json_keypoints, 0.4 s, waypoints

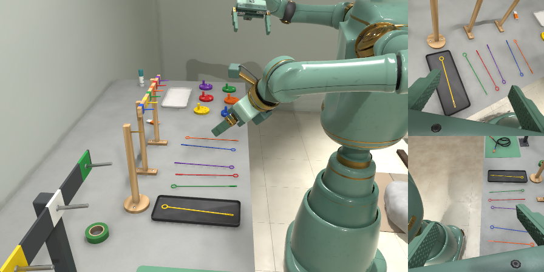R 435 -38 1231, -22 75 -62, 93 36 12, 110. L 414 479 1119, 58 -39 -71, -43 -89 13, 97. Camera 286 1226 1508, 22 -84 -50, -97 -25 0
{"right": {"points": [460.8, -128.5, 1306.2, 374.9, -61.8, 1223.8, 495.1, -14.8, 1238.9]}, "left": {"points": [343.4, 525.2, 1205.1, 388.6, 426.6, 1127.2, 438.5, 531.3, 1111.6]}}

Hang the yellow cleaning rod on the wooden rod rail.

{"right": {"points": [460.8, -128.7, 1306.0, 374.8, -61.9, 1223.8, 495.1, -14.9, 1238.8]}, "left": {"points": [400.6, 523.3, 1128.9, 453.5, 444.2, 1043.0, 481.6, 529.1, 1029.6]}}
